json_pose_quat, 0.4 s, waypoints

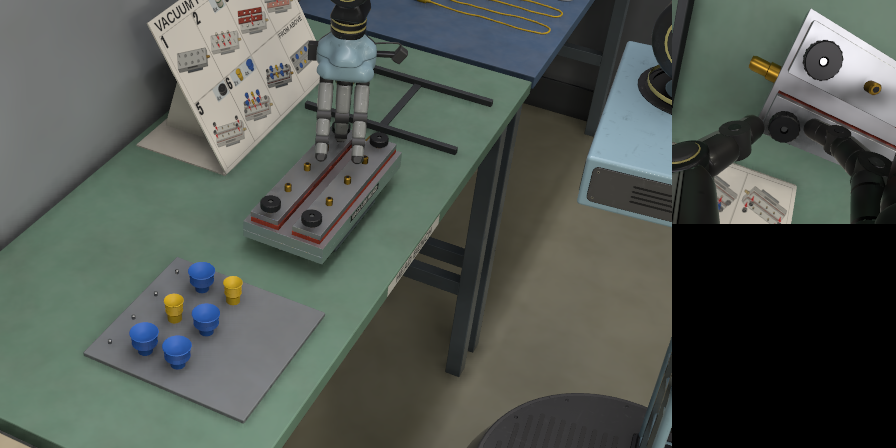R 615 -59 102, 0 0 -100, -31 95 0, 40, tips 0 -32 175, 30 123 159, 0 31 178, -30 122 159. Base. Camera 105 1472 1144, 25 -75 -62, -93 -35 5
{"arm": {"position": [0.615, -0.059, 0.102], "rotation": [0.001, -0.156, 0.988, 0.001], "gripper": 0.040, "thumb": [0.000, -0.032, 0.175], "index": [0.030, 0.123, 0.159], "middle": [0.000, 0.031, 0.178], "ring": [-0.030, 0.122, 0.159]}, "base": [0.000, 0.000, 0.000]}

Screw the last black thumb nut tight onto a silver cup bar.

{"arm": {"position": [0.616, -0.059, 0.102], "rotation": [0.000, -0.194, 0.981, 0.000], "thumb": [0.000, -0.033, 0.176], "index": [0.030, 0.125, 0.156], "ring": [-0.030, 0.125, 0.156]}, "base": [0.000, 0.000, -0.001]}
